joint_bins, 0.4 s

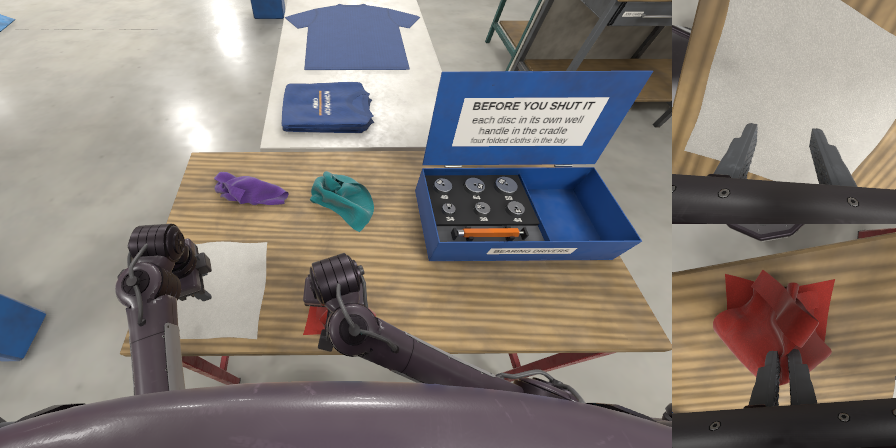R joints 10 14 -64 109 47 -98 22, 352 2 108, 17 0 -98, 6 100 1, 9. L joints -8 -6 19 110 -16 -97 -74, 402 304 87, 7 0 -100, 94 35 6, 50. Torso joints 911. Base. Head 0 56. Camera 125 1 750, 56 0 -83, 0 -100 0

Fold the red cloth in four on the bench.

122 117 143 115 125 131 115 13 128 128 128 128 128 128 128 116 128 128 128 128 128 128
